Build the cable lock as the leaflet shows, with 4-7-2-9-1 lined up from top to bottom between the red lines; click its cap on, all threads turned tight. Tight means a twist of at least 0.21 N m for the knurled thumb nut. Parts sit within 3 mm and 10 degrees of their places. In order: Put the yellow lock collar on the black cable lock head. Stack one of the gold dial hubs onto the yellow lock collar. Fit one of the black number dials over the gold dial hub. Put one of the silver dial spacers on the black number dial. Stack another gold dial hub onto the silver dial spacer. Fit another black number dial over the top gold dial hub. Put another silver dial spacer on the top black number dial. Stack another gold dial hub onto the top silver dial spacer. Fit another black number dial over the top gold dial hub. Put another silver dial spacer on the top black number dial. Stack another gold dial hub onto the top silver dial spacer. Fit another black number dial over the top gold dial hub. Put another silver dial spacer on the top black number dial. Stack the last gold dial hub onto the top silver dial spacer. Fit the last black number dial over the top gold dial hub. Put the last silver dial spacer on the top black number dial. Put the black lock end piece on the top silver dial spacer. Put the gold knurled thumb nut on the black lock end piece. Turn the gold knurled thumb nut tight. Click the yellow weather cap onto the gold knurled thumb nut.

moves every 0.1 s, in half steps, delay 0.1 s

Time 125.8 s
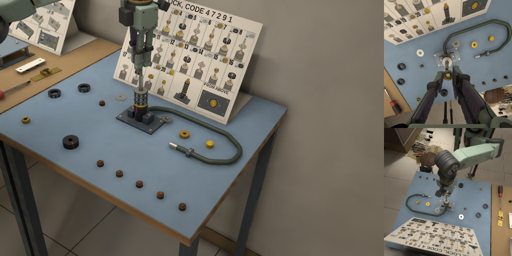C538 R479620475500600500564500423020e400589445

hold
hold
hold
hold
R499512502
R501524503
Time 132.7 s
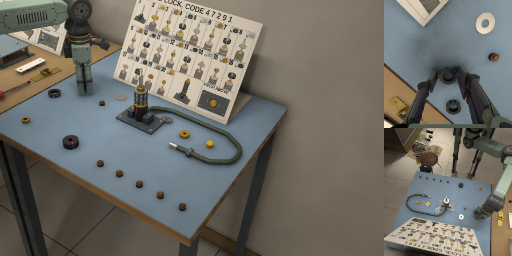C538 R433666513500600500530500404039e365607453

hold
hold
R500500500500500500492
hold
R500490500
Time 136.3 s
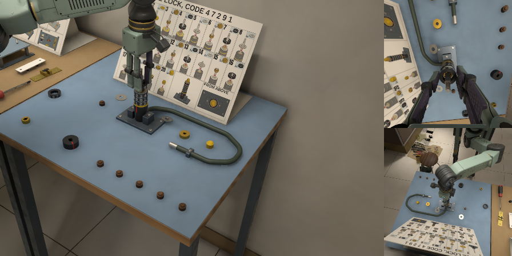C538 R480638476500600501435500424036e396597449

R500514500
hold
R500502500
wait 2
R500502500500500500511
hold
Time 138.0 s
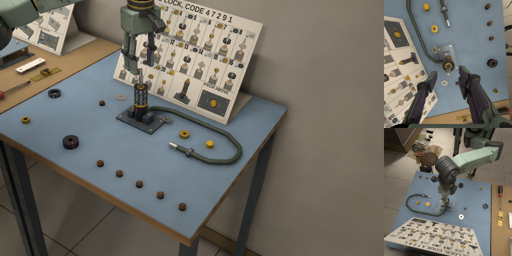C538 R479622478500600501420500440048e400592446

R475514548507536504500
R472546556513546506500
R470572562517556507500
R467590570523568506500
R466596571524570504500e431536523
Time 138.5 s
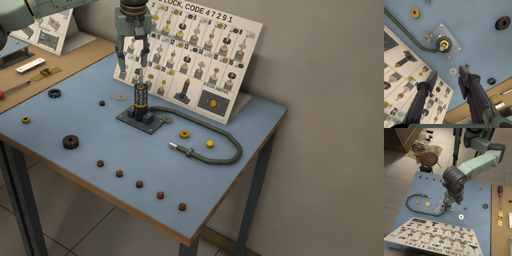C538 R471636493498599514401500483048e392598451

R467594567523564501500
R473580554518548498500
R480570540514534497500
R490552522508522498500
R496534509
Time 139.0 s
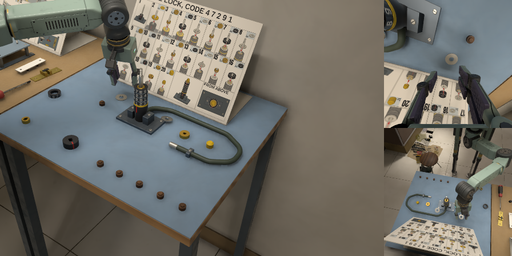C538 R465657507507596528403500525048e377608455

R498520503
R499510502
hold
hold
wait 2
R500506500500500500460
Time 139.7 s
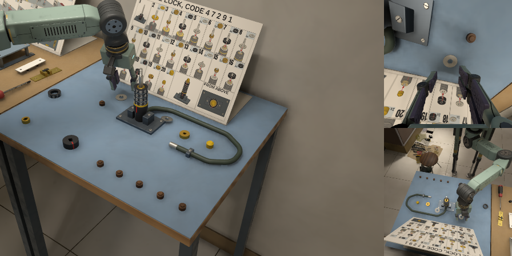C538 R464660507507596528403500526048e377609455

R500512500498500499460
R500516500498500499460
R500516500500500500460
R500516500500500500465
R500516500
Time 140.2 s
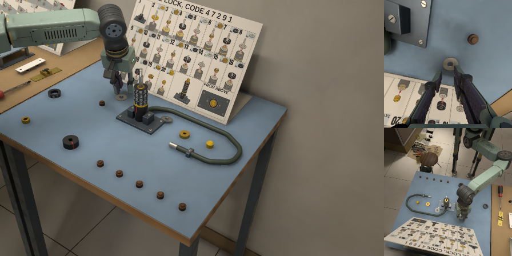C538 R464664507508596528403500526018e376611456

R500516500
R500514500
R500508500
R499506497
R496506488
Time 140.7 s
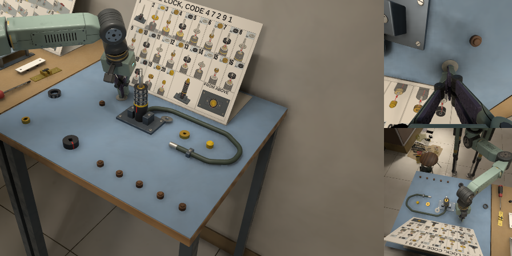C538 R464666507508596528403500526000e376612456

R492506473500500500500
R488506458
R485506444
R483506433
R480506429
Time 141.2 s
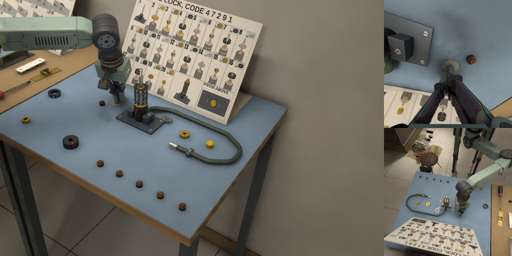C538 R461666495508595529403501526000e369610454

R480506433499496502500
R481506439499492502500
R485508439497486501500
R487508441497482501500
R488508436497486501500
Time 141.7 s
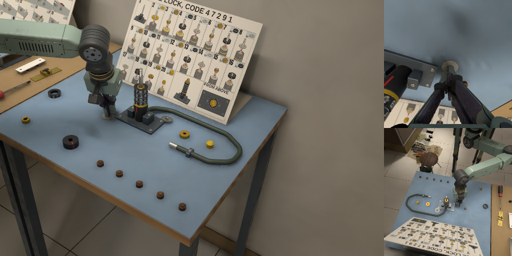C538 R457666478505595529401500517000e364606452

R489506434
R489506430
R490508426e494510501
R489506423e496530509
R489506423e500522507
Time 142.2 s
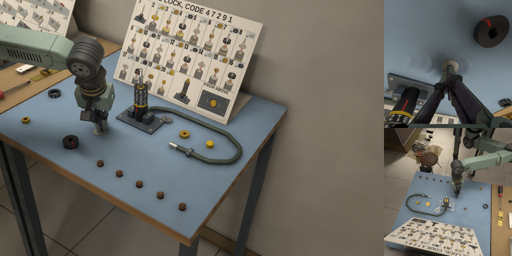C538 R454666460505595529401500514000e361606452

R490508426500502500500
R489506423
R488508424497502501500
R489508427
R488508424496502502500
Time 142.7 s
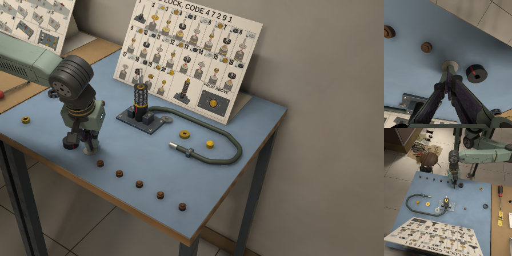C538 R451666440505595530401501516000e363604451

R487506426
R489506437
R493504449
R494504462
R495502475
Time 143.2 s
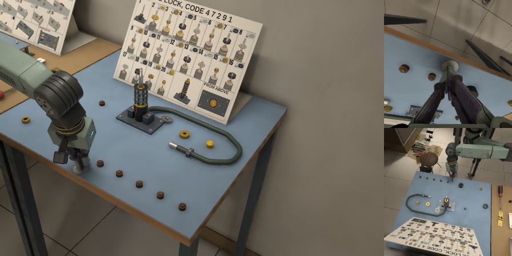C538 R449666425505596529401500516000e367601451

hold
R499498497
R501488498
R500480500
R500486500
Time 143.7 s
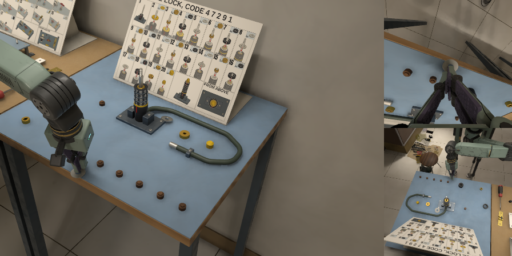C538 R448664423505596529401500516000e367600451

hold
hold
R500500500
R500500500498500499540
R500500500493492500540
R497500498484482502540
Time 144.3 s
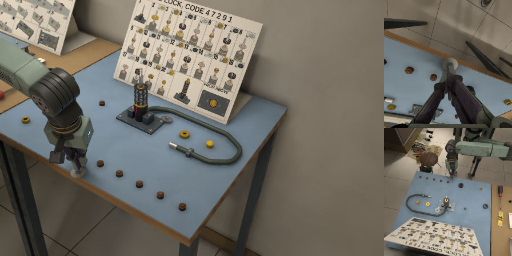C538 R448663423504596527401501514003e367600451

R495500497473470501538
R492498497465460498500
R492498497460454495500
R495500497460452492500
R498500496459452489500
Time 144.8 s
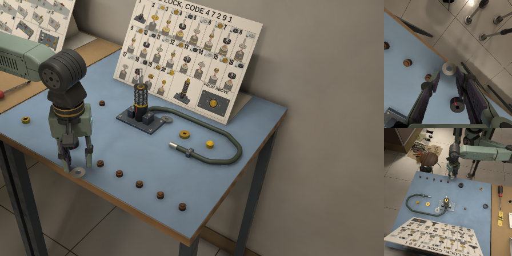C538 R447663422503600495403502476041e359608452

R496500495461454486500
R498498496465454481500
R498498496466454479500
R497498498466454475500
R497500498469454472500
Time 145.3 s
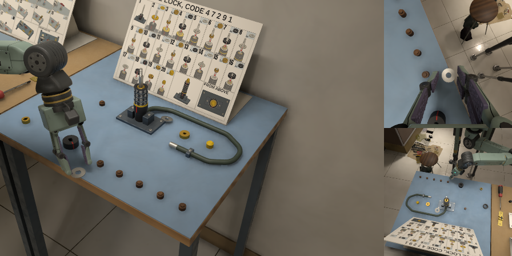C538 R446662421530590469424503436041e340624448

R497500498473456472500
R498500499479460474500
R500502500485470480500
R500502500490484486500
R500502500496492492500
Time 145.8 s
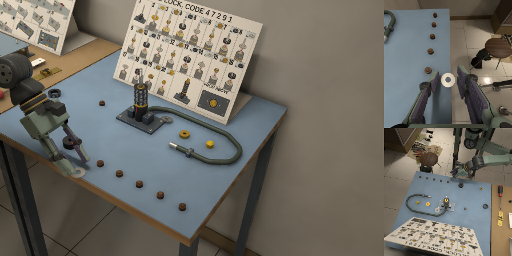C538 R446662421558575467448503415041e323639437

R500500500
hold
hold
hold
R500510500
R500520500
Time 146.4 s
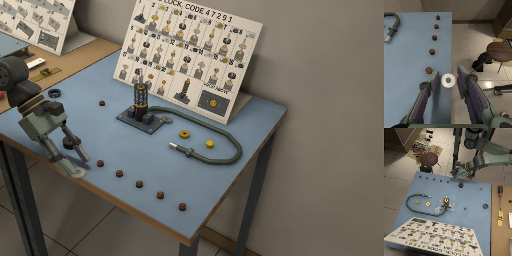C538 R446663421559574468449503414041e322640436

R500522500
R499516502
R500508500
hold
R500502500501500503500
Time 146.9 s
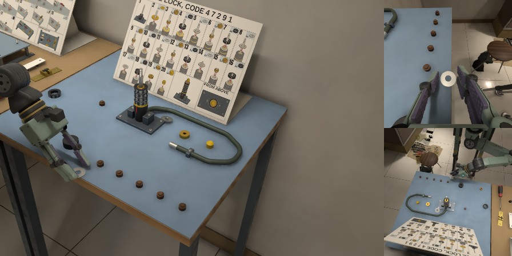C538 R446666421559574468449503414041e322642435

hold
hold
R500502500500500500491
hold
hold
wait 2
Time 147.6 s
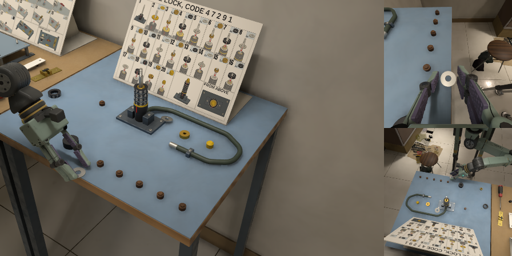C538 R446666421559574468449503414041e322642436

hold
hold
hold
hold
hold
R506486506
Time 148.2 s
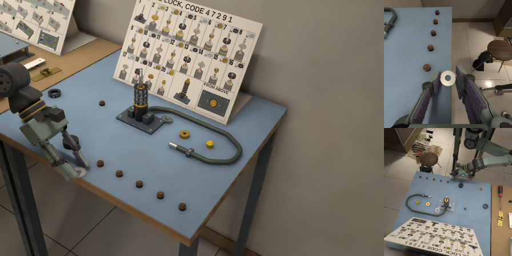C538 R446666421559574468449503414033e322642436

R510466517
R519444532
R530428549
R540426563
R547426577
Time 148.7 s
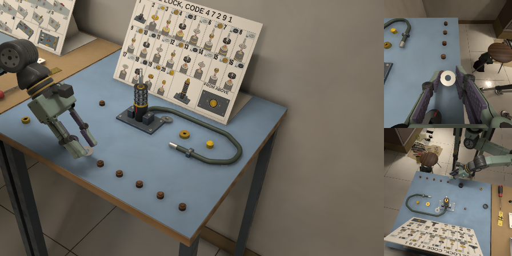C538 R452651432558575468449503414033e331633443

R549426584500502500500
R549426584
R550428582
R551426585
R549434584
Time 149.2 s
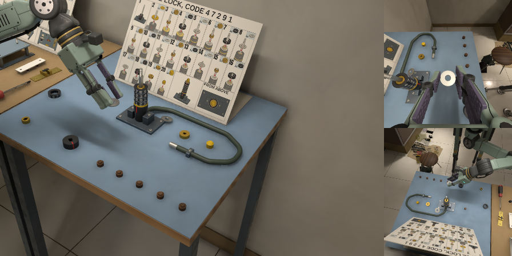C538 R466630455557575466448502415033e351621452

R552440588
R547458580
R541478568
R530490552
R518500531
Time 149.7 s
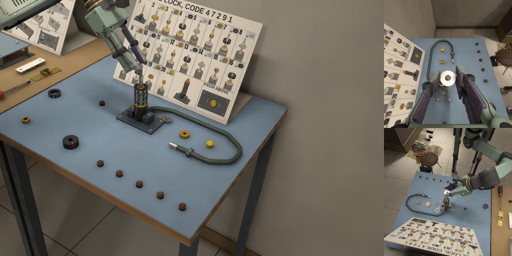C538 R477620475558575466448502415033e371614456

R507504514
hold
hold
hold
hold
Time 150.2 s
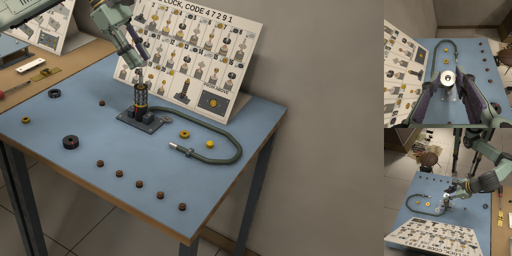C538 R478620476558575467448503415033e372614456

R500512500
R500526500499500497500
R499536502e486514503
R499538502e491514503
R500538500
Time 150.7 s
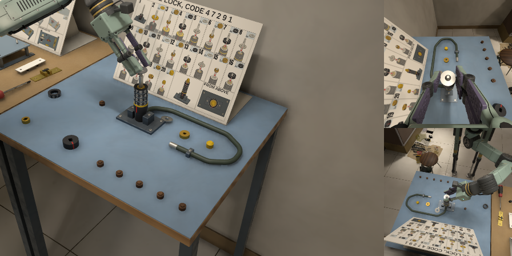C538 R478627477559574467448503414033e370618457

R500540500
R500536500
R500530500
R500516500
hold
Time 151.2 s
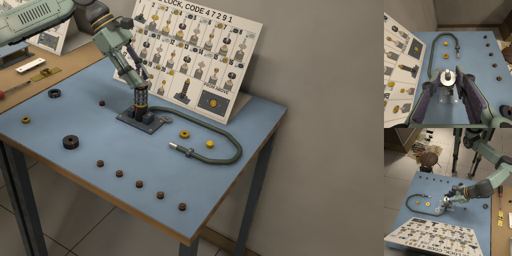C538 R478636477559574467448503414033e368623457

R500500500
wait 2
R500500500499502502511
hold
R500500500500500500500
hold
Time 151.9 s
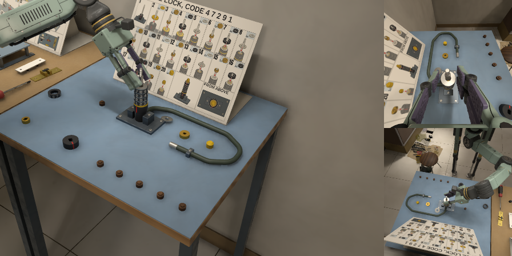C538 R478636477558574466448502415045e368622457

hold
hold
R495492504
R484480509
R473466515
R465456520
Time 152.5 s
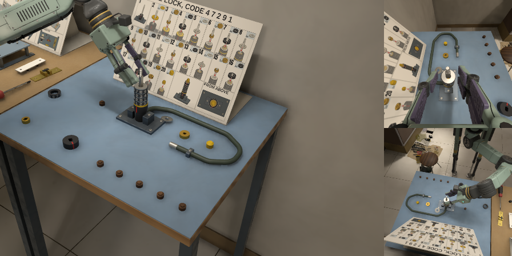C538 R475631478558574467448503415045e367621457

R459460518502500501500
R453472512504502505500
R440494503507504512500
R426518491510506517500
R407536483514508522500
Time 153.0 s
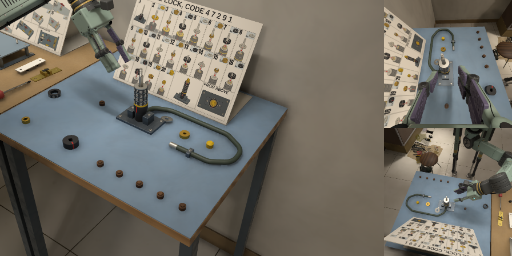C538 R460627480552580469446503416044e359616454

R395548477517508528500
R389552475519510532500
R386554476521512533500
R388554477523512535500e432482461
R389554475523510535500e433482457
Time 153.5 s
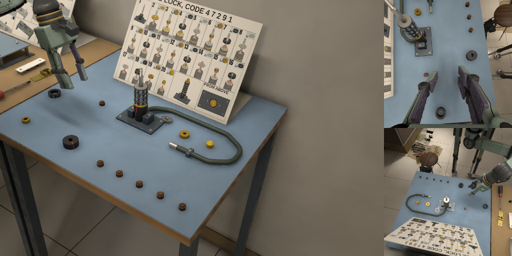C538 R430641474524596483437502422044e339613445

R393552476520510531500e433486452
R395552477520510528500e433494450
R413548482514508522500
R435544485510504514500
R458540491506502509500
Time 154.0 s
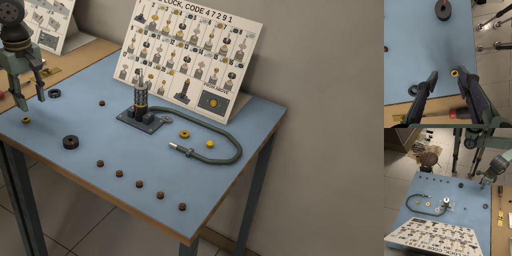C538 R404655468502600499432501427044e322613433

R479530495
R494520498501500503500
R498508499
hold
hold
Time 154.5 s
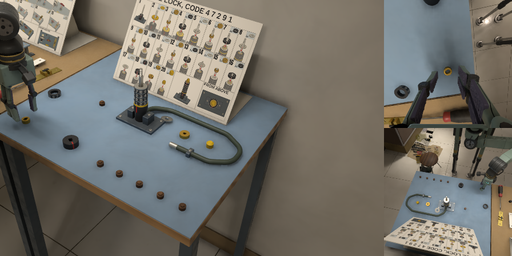C538 R402659467500600500432500427045e320615431

hold
hold
R499516502500500500489
R499530502
R500532500
R500524500
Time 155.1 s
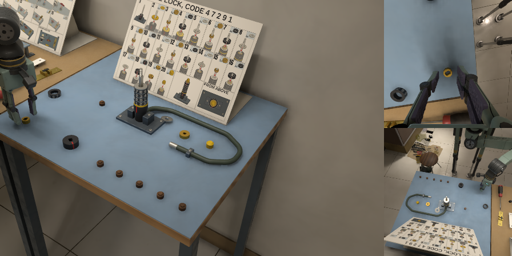C538 R401664468500600500431500427033e320617432

R500512500
R500504500
hold
hold
R500500500500502500483
hold
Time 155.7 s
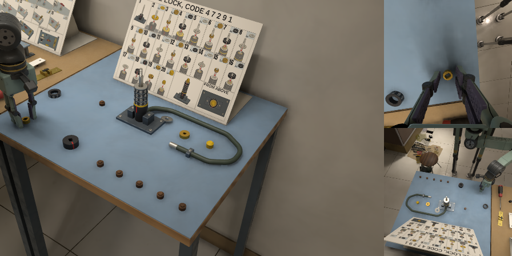C538 R401666468500600500431500428033e320618432

R500500500500500500500
hold
hold
R500500500500500500493
hold
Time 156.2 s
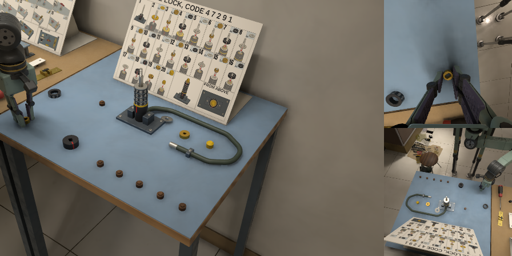C538 R401666468500600500431500428020e320618432

hold
R500496500
R502482501
R504464501500502500500
R525444502500506500500
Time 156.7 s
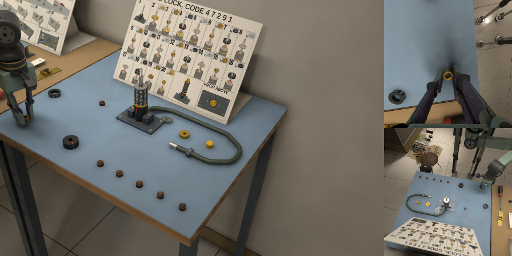C538 R402662468500600500431500428020e320616432

R550432505500508500500
R579432508500512500500
R597438510500516500500
R606442511500518500500
R610442512500520500500
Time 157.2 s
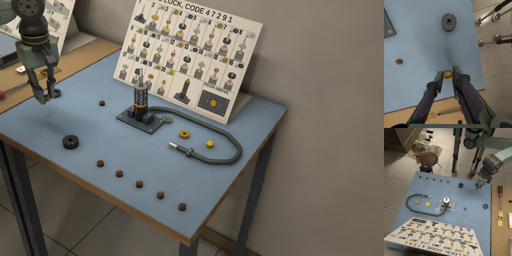C538 R424644470500600499422499437020e341605443

R609444511501520498500
R606444511501520498500
R606444511503520499500
R609444511503520499500
R613446511501518498500
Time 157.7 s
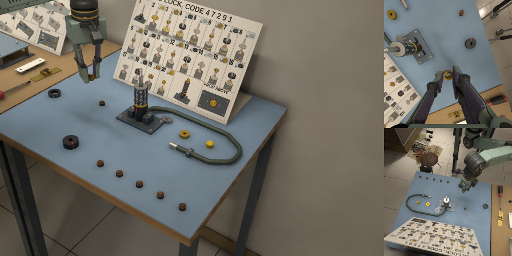C538 R453628473500600499411499453020e372597450

R608454512501516498500
R596468512503514499500
R584482508503510499500
R560494507
R534500506
